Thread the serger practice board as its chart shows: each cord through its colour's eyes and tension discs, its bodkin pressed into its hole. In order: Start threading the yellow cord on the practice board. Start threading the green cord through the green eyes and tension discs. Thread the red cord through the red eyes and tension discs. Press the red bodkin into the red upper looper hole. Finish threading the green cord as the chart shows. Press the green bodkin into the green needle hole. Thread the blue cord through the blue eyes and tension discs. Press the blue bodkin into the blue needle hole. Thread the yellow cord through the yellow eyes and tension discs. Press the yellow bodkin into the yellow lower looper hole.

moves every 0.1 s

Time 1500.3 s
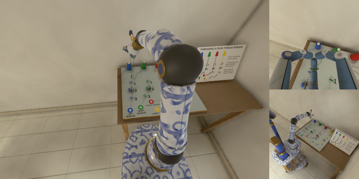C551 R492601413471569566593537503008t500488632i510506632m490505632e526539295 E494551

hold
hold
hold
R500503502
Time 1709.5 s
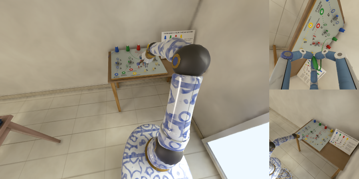C551 R521624420488577563486436575008t500487632i510506632m490506632e540545306 E494551

R506500484 B517504500
R505500485 B517504500
R506500485 B517504500
R506499484 B516503500
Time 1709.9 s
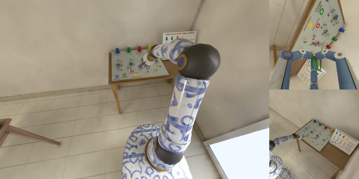C551 R524624413488577563486436575008t500487632i510506632m490506632e541542301 E494551

R506500485 B516503500
R506499485 B516504500
R505500485 B516504500
R505500485t500501499m501500500 B515504501
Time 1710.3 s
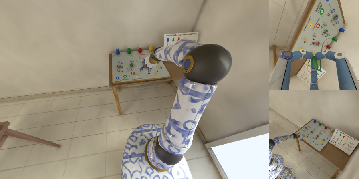C551 R526624406488577563486436575008t500487632i510506632m490506632e542539295 E494551

R506500486 B515504501
R505500486 B515503500
R505500487 B514503500
R505499487 B513503500
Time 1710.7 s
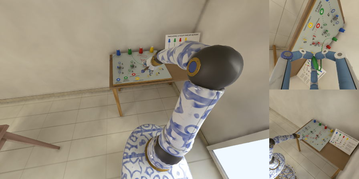C551 R528625400488577563486436575008t500487632i510506632m490506632e542537290 E494551

R504499488 B513503500
R505500489 B512503500
R505500490 B511503500
R504499489 B511503500
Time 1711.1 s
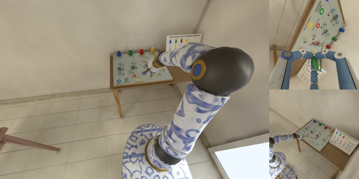C551 R530624395488577563486436575008t500487632i510506632m490506632e542536286 E494551

R503500491 B510502500
R503500492500499499500 B509502500
R504499492 B508502500
R502500493 B507502500
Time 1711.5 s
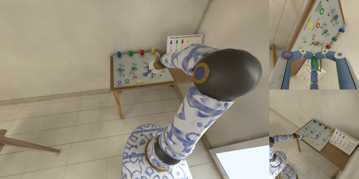C551 R531624392488577563485436575008t500487632i510506632m490506632e542535282 E494551

R502501494 B506501500
R502500495 B506501500
R502499496 B505501500
R501500497 B503501500
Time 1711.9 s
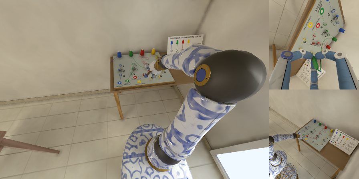C551 R532624390488577563485436575008t500487632i510506632m490506632e542534280 E494551

R501500497 B502501500
R501500498 B502500500
hold
Rm501499499
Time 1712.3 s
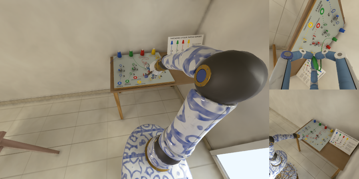C551 R532625389488577563485436575008t500487632i510506632m490506632e541534280 E494551

R500499499
hold
hold
R496495503
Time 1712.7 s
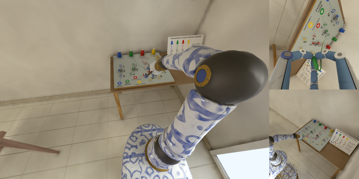C551 R532624389488577563485436575008t500487632i510506632m490506632e541534280 E494551

R492490507
R488485510
R484481512499500500500
R479478513499501500500
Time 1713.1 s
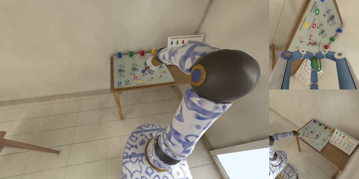C551 R526617394488577562485437576008t500487632i510506632m490506632e539534281 E494551

R475476514499501500500
R473474513498501500500
R473474513498501500500
R473474513499501500500
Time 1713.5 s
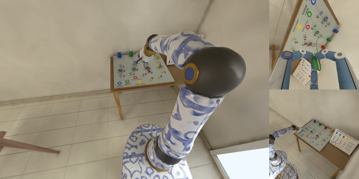C551 R515606400489579560486439578008t500487632i510506632m490506632e537535285 E494551

R472474512499501500500
R472473511498501500500
R472473511498501500500
R472474511498501500500
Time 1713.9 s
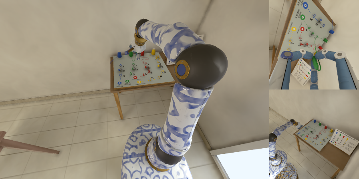C551 R503594405491581558488441580008t500487632i510506632m490506632e534537291 E494551

R471475511498501500500
R471475510498501500500
R473476510498501500500
R476478509499501500500
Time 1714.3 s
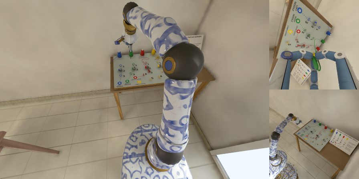C551 R491583409492583555489445582008t500487632i510506632m490506632e530541301 E494551

R479481508499501500500
R483485506
R488490504
R494495502500500500500
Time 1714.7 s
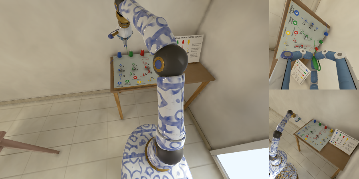C551 R484578412493584554489445583008t500487632i510506632m490506632e525545307 E494551

hold
hold
hold
hold
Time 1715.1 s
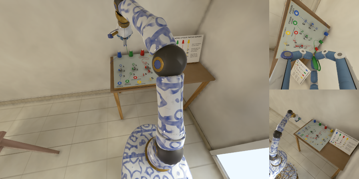C551 R484578412493584554489445583008t500487632i510506632m490506632e524546308 E494551

hold
B501500500
B504500500
B509501500
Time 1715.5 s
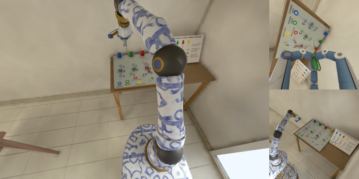C551 R484578412493584554489445583008t500487632i510506632m490506632e524546308 E494551

R500500501 B514502500
B519503500
B523503500
B528503500
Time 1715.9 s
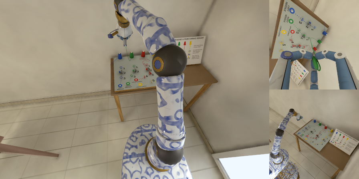C551 R484578412493584554489445583008t500487632i510506632m490506632e525546307 E494551

B532504500
B536504500
B539505500
B541505500
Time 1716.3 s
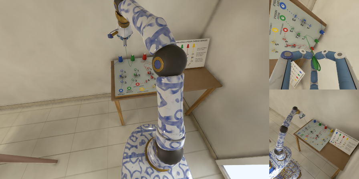C551 R484578412493584554489445583008t500487632i510506632m490506632e525546306 E494551

B543505500
B544505500
B545506500
B545506500
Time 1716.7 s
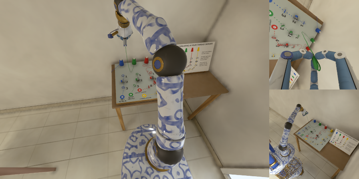C551 R484578412493584554489445583008t500487632i510506632m490506632e525546306 E494551

B544505500
B543505500
B541505499
B539505499
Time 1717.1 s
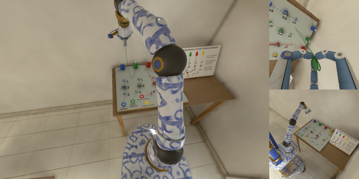C551 R484578412493584554489445583008t500487632i510506632m490506632e525546306 E494551

B536505500
B532504500
B528503500
B524503500
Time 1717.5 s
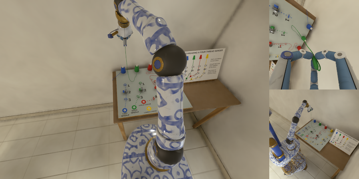C551 R484578412493584554489445583008t500487632i510506632m490506632e525546307 E494551

B519503500
B514502500
B509501500
hold
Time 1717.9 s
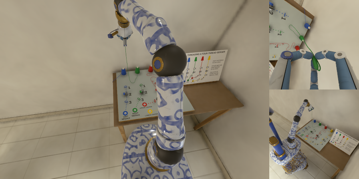C551 R484578412493584554489445583008t500487632i510506632m490506632e524546308 E494551

hold
hold
hold
hold
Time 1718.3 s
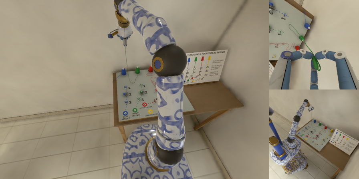C551 R484578412493584554489445583008t500487632i510506632m490506632e524546308 E494551

hold
hold
hold
hold
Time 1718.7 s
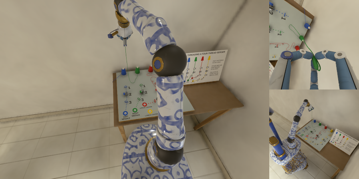C551 R484578412493584554489445583008t500487632i510506632m490506632e524546308 E494551

hold
hold
hold
hold
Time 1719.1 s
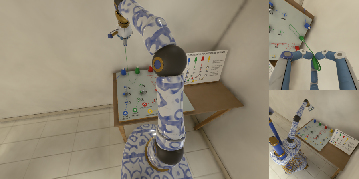C551 R484578412493584554489445583008t500487632i510506632m490506632e524546308 E494551

hold
hold
R506502502
R513506504
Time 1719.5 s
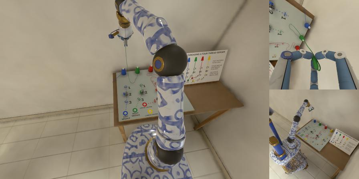C551 R485578412493584554489445583008t500487632i510506632m490506632e525546308 E494551

R520508506501500500500
R524510507
R530513509501500500500
R534515511501499500500
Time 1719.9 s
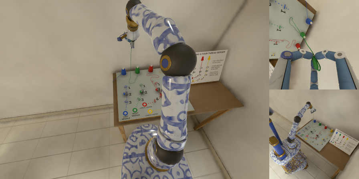C551 R497584416493583555489444582008t500487632i510506632m490506632e530544307 E494551

R536515511502499500500
R536516511
R535516511501500500500
R535515512501500500500
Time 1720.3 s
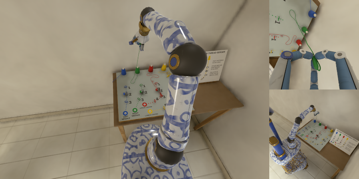C551 R512591421492582557489443581008t500487632i510506632m490506632e536544306 E494551

R532514510501500500500
R527512508501500500500
R521509506501500500500
R515506505501500500500
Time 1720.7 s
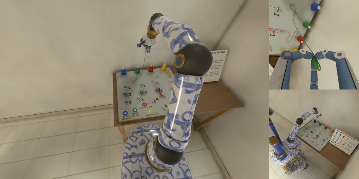C551 R523596424492581558488442580008t500487632i510506632m490506632e541545308 E494551

R508503503
hold
hold
hold
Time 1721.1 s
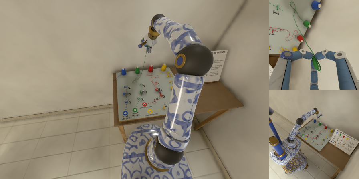C551 R525596425492581558488441580008t500487632i510506632m490506632e542546308 E494551

hold
B499500500
B494499501
B484497501
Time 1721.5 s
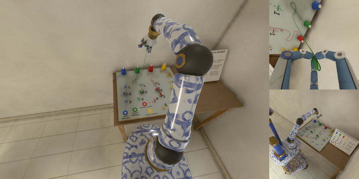C551 R525596424492581558488441580008t500487632i510506632m490506632e542546308 E494551

B473495502
B464493503
B456491503
B449490504
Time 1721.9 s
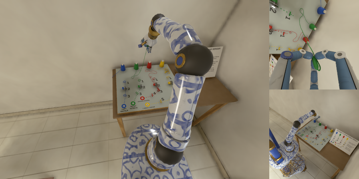C551 R525596425492581558488441580008t500487632i510506632m490506632e541546310 E494551

B443489504
B437488504
B435487505
B434487505
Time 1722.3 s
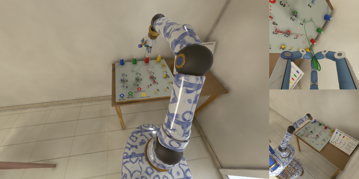C551 R525596425492581558488441580008t500487632i510506632m490506632e541546312 E494551

B435487505
B437488505
B441489505
B446490504
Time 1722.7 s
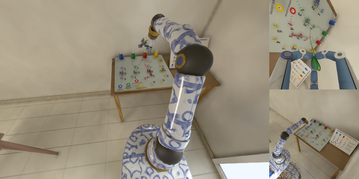C551 R525596425492581558488441580008t500487632i510506632m490506632e541546311 E494551

B453491503
B462492503
B471494502
B481496501
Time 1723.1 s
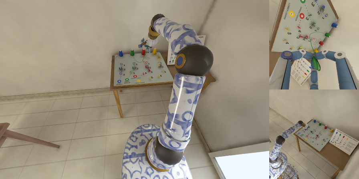C551 R525596425492581558488441580008t500487632i510506632m490506632e542546309 E494551

B491498501
hold
hold
hold
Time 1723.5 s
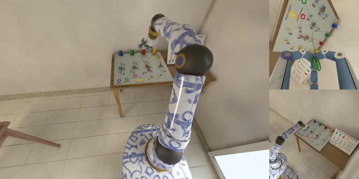C551 R525596425492581558488441580008t500487632i510506632m490506632e542546308 E494551

hold
hold
R501503495
R502507490
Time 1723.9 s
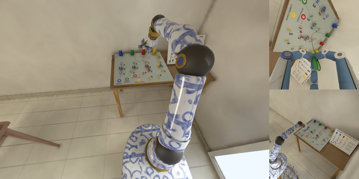C551 R525597423492581558488441580008t500487632i510506632m490506632e542545307 E494551

R503511486
R503516483
R504520480500501500500
R504523479
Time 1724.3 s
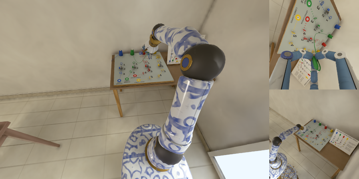C551 R526605415492581559489441580008t500487632i510506632m490506632e542541300 E494551

R504526479
R504529479499501500500
R505529479
R505529480499501500500
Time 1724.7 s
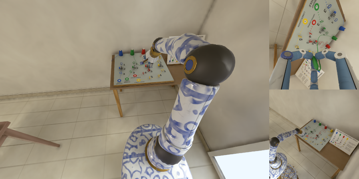C551 R528617406493581559490441580008t500487632i510506632m490506632e542539294 E494551

R505529481
R504528482500501500500
R504525485
R503521487500501500500
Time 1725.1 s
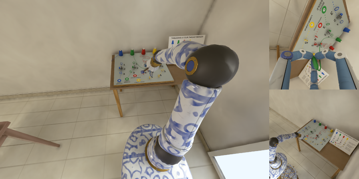C551 R530629399493581559491441580008t500487632i510506632m490506632e542538292 E494551

R503516490
R502512492
R501507496
R500502499499500500500
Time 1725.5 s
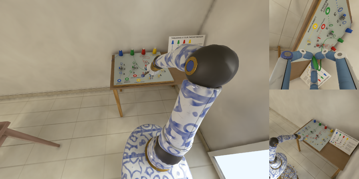C551 R531634396494581559491441580008t500487632i510506632m490506632e542538292 E494551

hold
hold
hold
hold
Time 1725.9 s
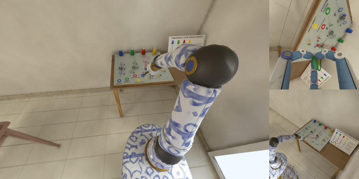C551 R531634396494581558491441580008t500487632i510506632m490506632e542538292 E494551

hold
R500500501 B499500500
R499500502 B498500500
R499500503 B497500500
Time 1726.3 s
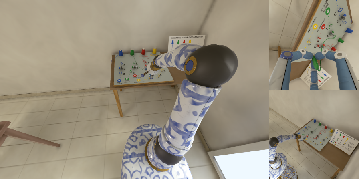C551 R530634397494581558492441581008t500487632i510506632m490506632e542538293 E494551

R499500504 B495499500
R499499506 B494499500
R499499506 B493499500
R498500508 B492499500
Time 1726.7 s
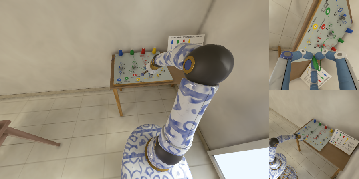C551 R530634399494581558491442581008t500487632i510506632m490506632e542539295 E494551

R498500509 B491499500
R498499510 B491499499
R498500510 B490499499
R497500511 B488499500
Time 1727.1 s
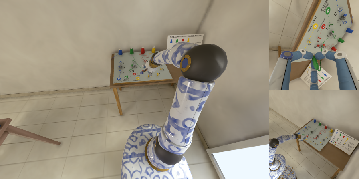C551 R529634404494581558492442581008t500487632i510506632m490506632e541540299 E494551

R497499512 B487498500
R497499513 B487498500
R497500514 B486499500
R497500514 B485499499
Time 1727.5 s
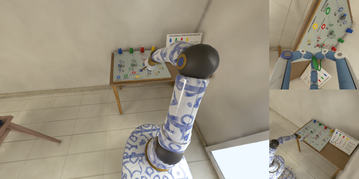C551 R528634410494581558491442581008t500487632i510506632m490506632e541543304 E494551

R496500514 B484498499
R497500516 B484498500
R497499516 B484498500
R496499516 B484498499
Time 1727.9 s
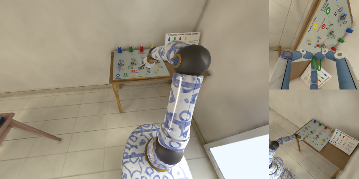C551 R526634417494581558491442581008t500487632i510506632m490506632e541546309 E494551

R497500516 B484498499
R496500516 B483498500
R495499516 B483498500
R496499516 B483498499
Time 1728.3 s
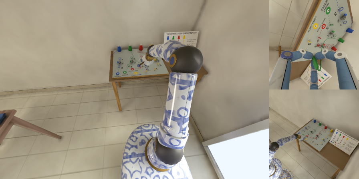C551 R524633424494581558491442581008t500487632i510506632m490506632e540549315 E494551

R497500517 B483498499
R497500516 B484498500
R496500515 B484498500
R496500515 B484498500
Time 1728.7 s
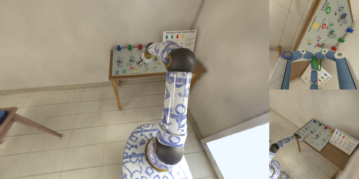C551 R523634431494581558491442581008t500487632i510506632m490506632e539554320 E494551

R497499514 B485498500
R497500514 B486499499
R497500514 B486499499
R497499512 B487498500
